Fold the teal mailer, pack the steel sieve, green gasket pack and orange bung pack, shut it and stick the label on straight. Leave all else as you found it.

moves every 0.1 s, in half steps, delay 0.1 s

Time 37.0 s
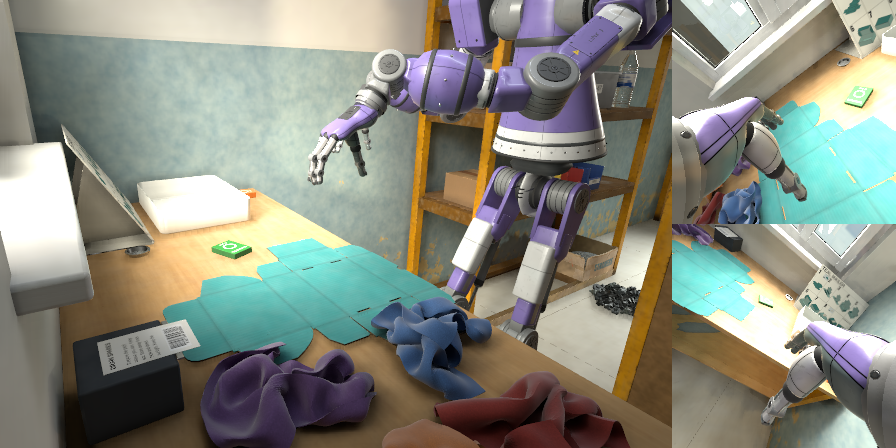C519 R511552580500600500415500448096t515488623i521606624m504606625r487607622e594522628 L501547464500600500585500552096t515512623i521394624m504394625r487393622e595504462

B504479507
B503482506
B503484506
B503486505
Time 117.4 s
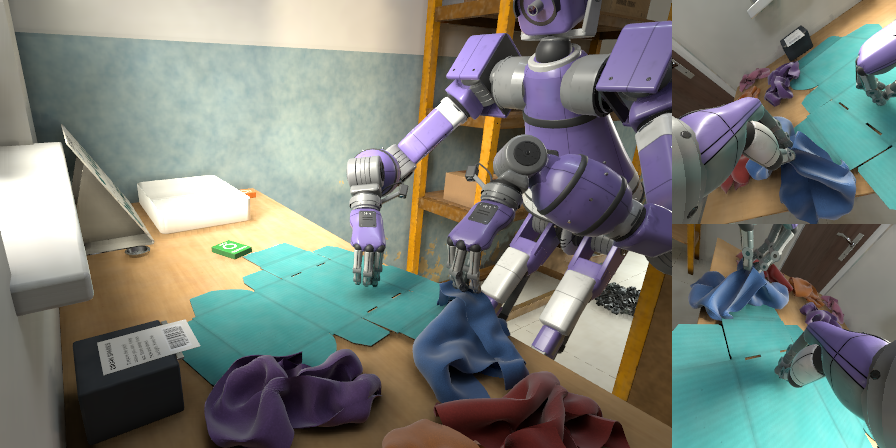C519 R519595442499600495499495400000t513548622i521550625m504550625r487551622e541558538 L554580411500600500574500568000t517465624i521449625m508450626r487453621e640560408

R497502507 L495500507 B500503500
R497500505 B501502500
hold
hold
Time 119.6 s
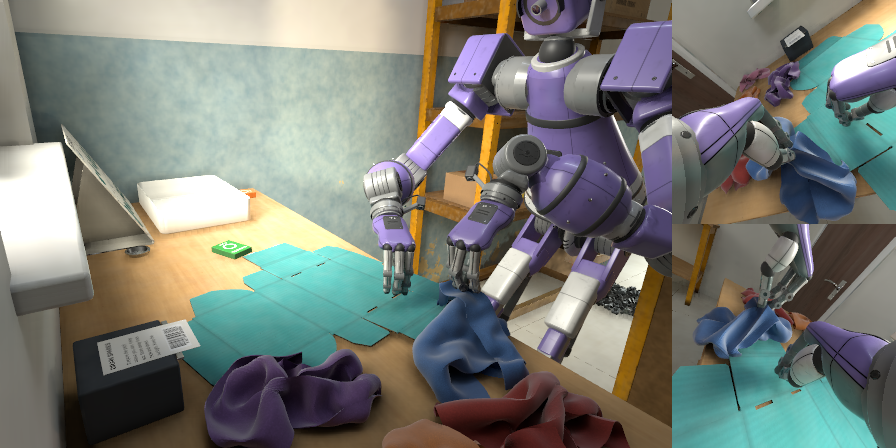C519 R535594427502595469507469405000t513548622i521550625m504550625r487551622e550565534 L554580411500600500574500568000t517465624i521449625m508450626r487453621e640560408

R537514464
R518516483
R507518495
R502518500
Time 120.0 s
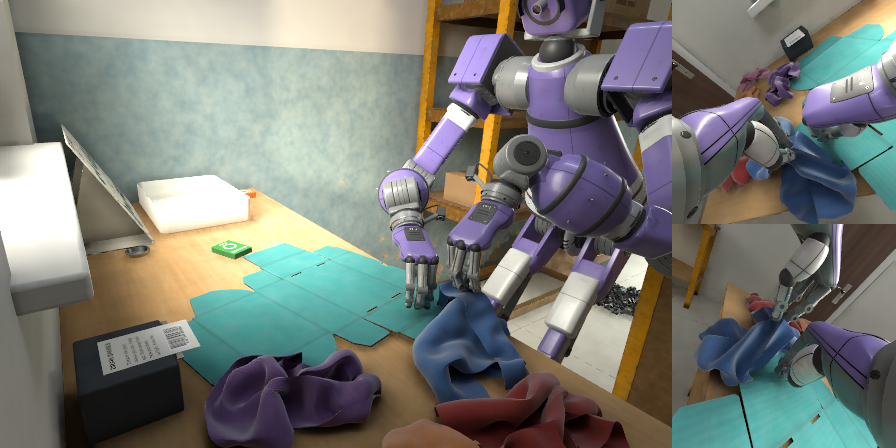C519 R541597421502595469507469405000t513548622i521550625m504550625r487551622e553567530 L554580411500600500574500568000t517465624i521449625m508450626r487453621e640560408

R500520500
R500520500
R500516500
hold
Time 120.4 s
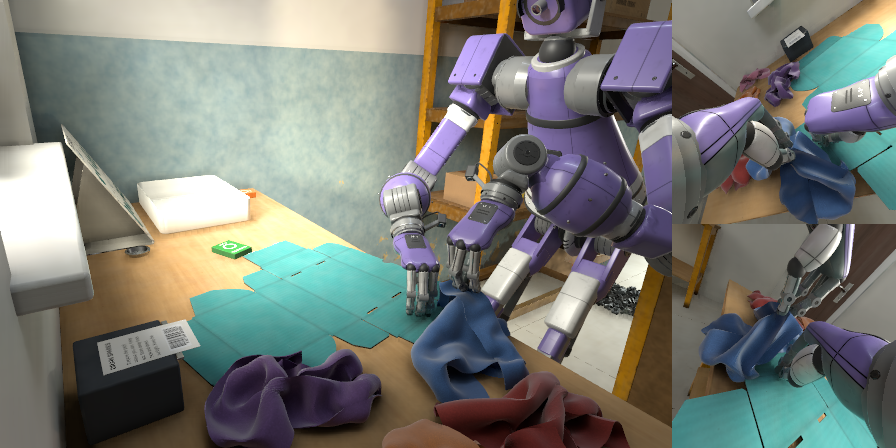C519 R541599420502595469507469405000t513548622i521550625m504550625r487551622e554567530 L554580411500600500574500568000t517465624i521449625m509449626r487452621e640560408

hold
hold
R500514502
R500520502
R500526502
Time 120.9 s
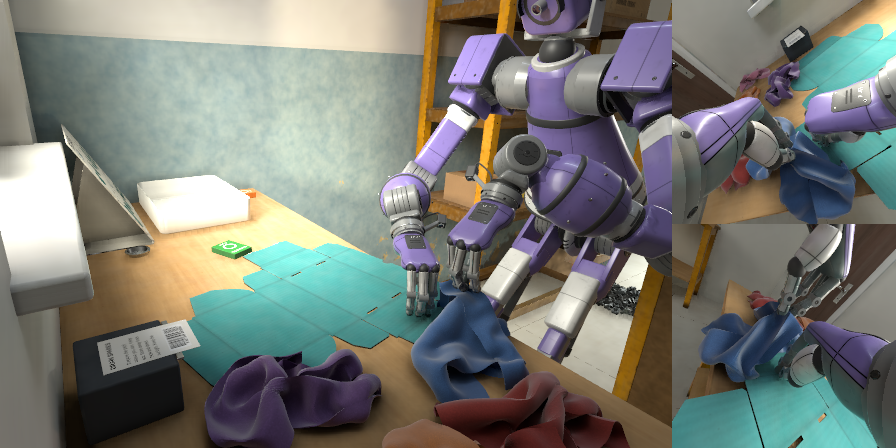C519 R541599420502595468507468405000t513548622i521550625m504550625r487551622e554567530 L554580411500600500574500568000t517465624i521449625m509449626r487452621e640560408

R500530502
R500534502
R500538502
R500540502
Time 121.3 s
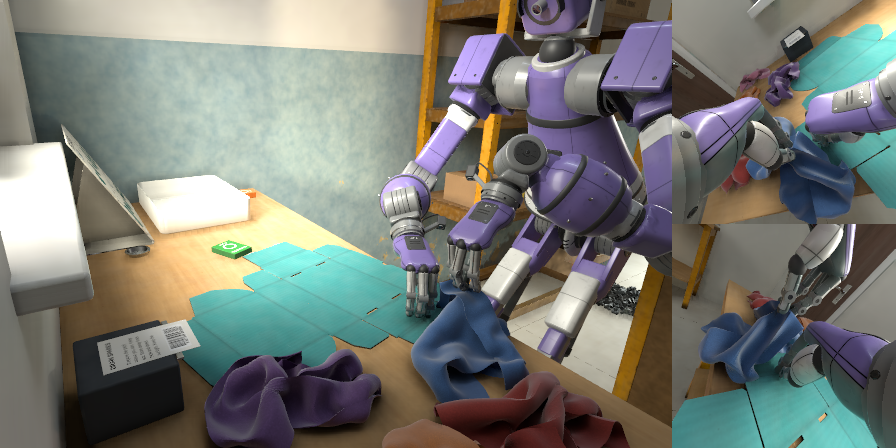C519 R541600420502594467507467406000t513548622i521550625m504550624r487551622e554567530 L554580412500600500574500568000t517465624i521449625m509449626r487452621e640560408

R500542502
R500542502
R500544502
hold
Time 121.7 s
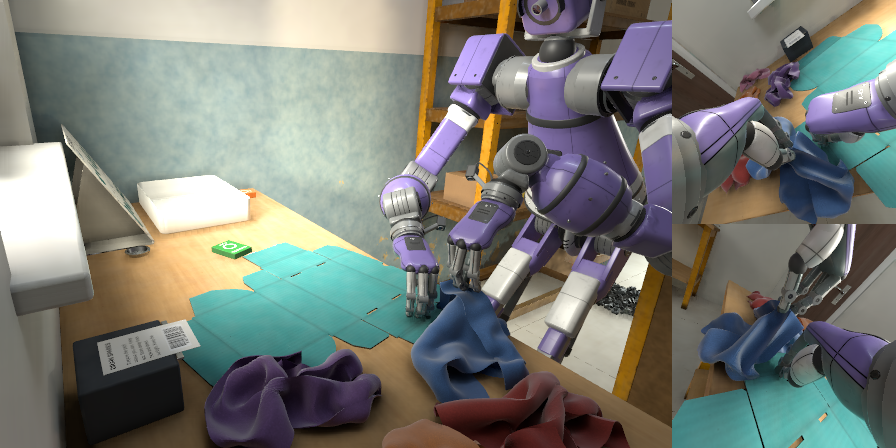C519 R541600420502594466507466406000t513548622i521549625m504550624r487551622e554568530 L554580412500600500574500568000t517465624i521449625m509449626r487452621e640560408

hold
R500546502
hold
hold
hold
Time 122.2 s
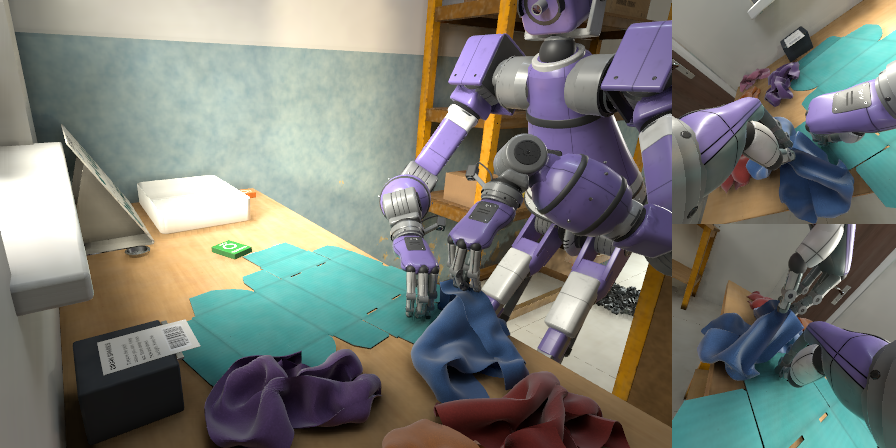C519 R541600420502594466507466406000t513548622i521549625m504550624r487551622e554568530 L554580412500600500574500568000t517465624i521449625m509449626r487452621e640560408

hold
L496500513
L496496529
L495496535
Ri498481492r500496500 L495496535
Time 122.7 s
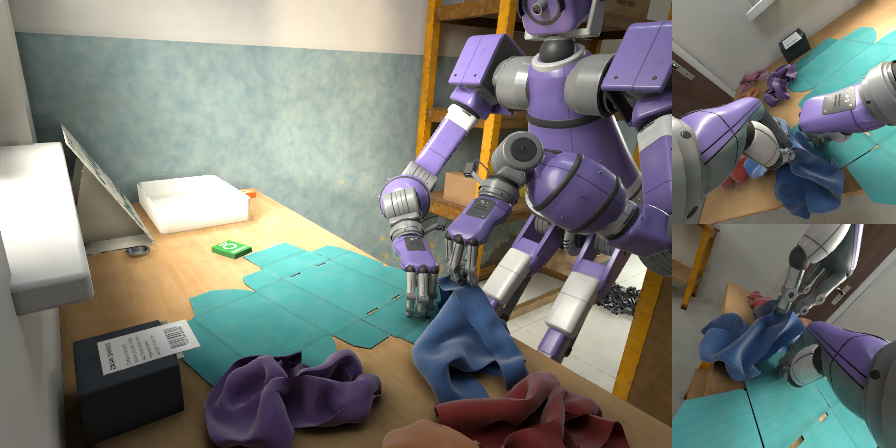C519 R541600420502594466507466406000t513549622i521549625m504550624r487551622e554568530 L554579417499600500574500568001t517465624i521449625m509449626r487452621e638562410

L496496537
L495496533
L497498521
hold
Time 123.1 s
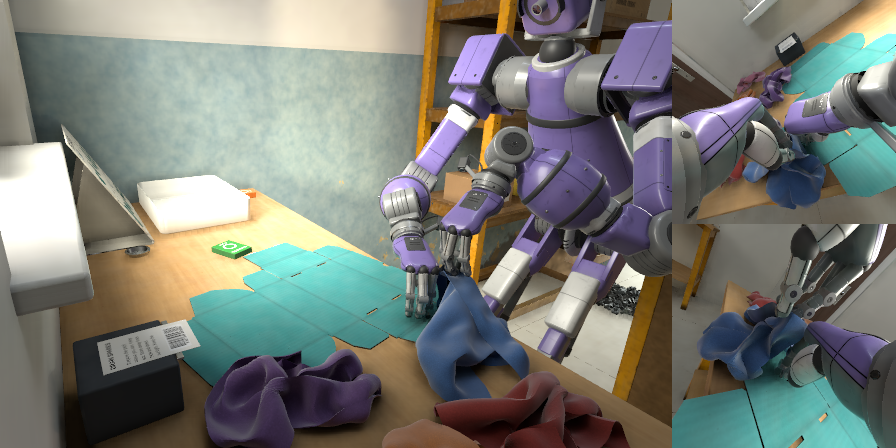C519 R541600420502594466507466406000t513549622i521548625m504550624r487547622e554568530 L553578423499600500574501568001t516464624i521448625m509448627r487453621e634563412

L500500502
hold
Rt506522488i498485492r500504500
hold
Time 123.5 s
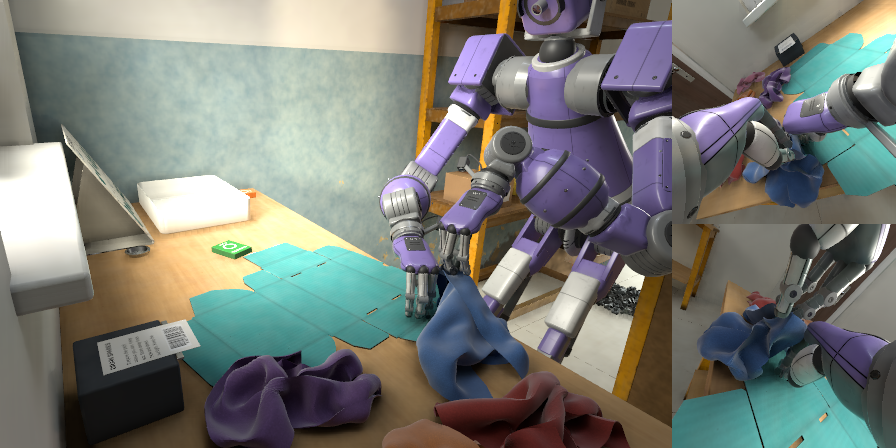C519 R541600420502594466507466406000t513549622i521548625m504550624r487547622e554568530 L553578423499600500574501568001t516464624i521448625m509447627r487453621e634563413

Rt505521490i498486493 L498496502
Rt505523488i497485492 L499492504
R503546508 L501488504
Rt505522488i497486493 L500488502
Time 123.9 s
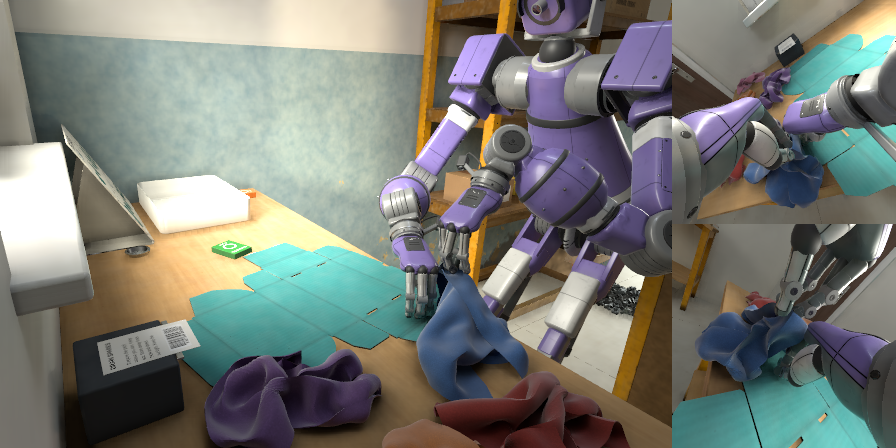C519 R541600420502594466507466406000t513549622i522548625m504550624r487551622e554568530 L553577424499600500574501568001t515464624i521448626m509446628r487453621e634563413

Ri497485493 L498488502i498519491
Rt505523488 L499488504
Rt505522488i497486493 L501488504
Rt505519491i498488494m500492497 L501488504
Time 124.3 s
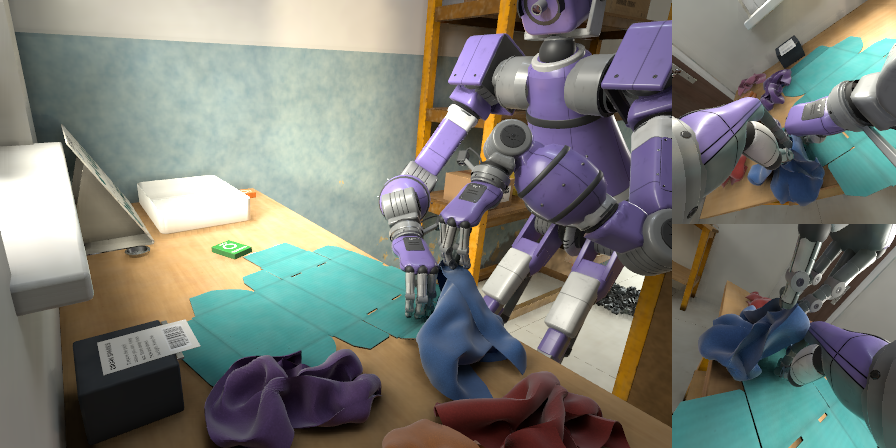C519 R541600420502594466507466406000t513549622i522547625m504550625r487551622e554567530 L553575424499600500574501568001t515463624i521448626m509446628r487453621e632562412

L499488504
Rt506521489i499487493m501492496 L499488504
Rt507520490i501487494 L498488502
Rt508521489i501486493 L498486502
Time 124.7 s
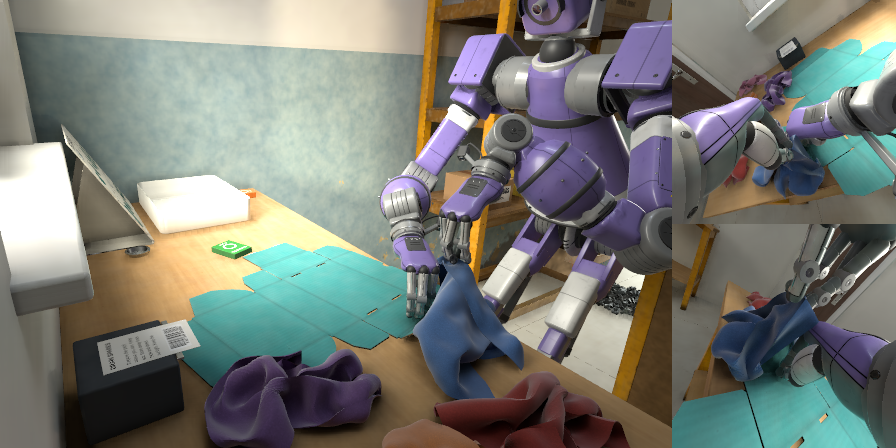C519 R541600420501594466507466406000t512549622i520548624m503551624r487551622e554568530 L553573424500600500574500568001t514463624i521447626m509446628r487453621e631562412

Rt507522488i499485493m501490496 L501486504
R505544509508498499500 L501486504
Ri498486493 L499484504
R503546508t506521489i498487493m502491496 L498484502
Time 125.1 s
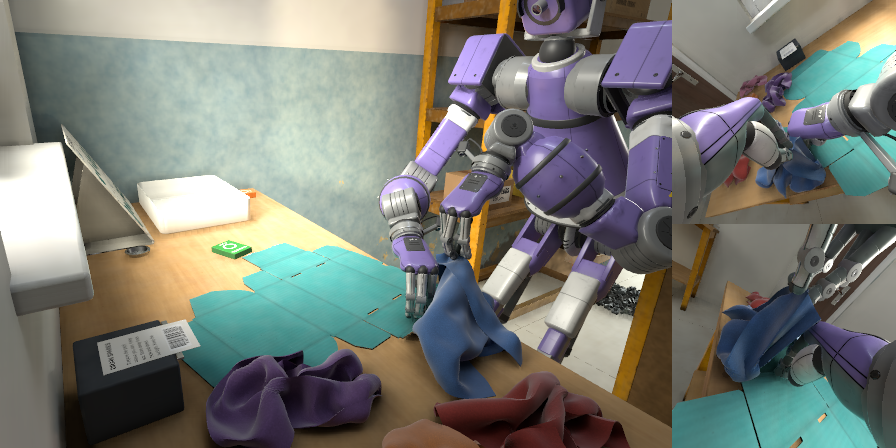C519 R541600419502594466507466406000t512550621i521546624m503551624r487551622e554567530 L553571425500600500574500568000t514462624i520448626m509446628r487453621e629562412

Rt506520490m502492497 L500486502
Rt506521488m502491496
hold
hold
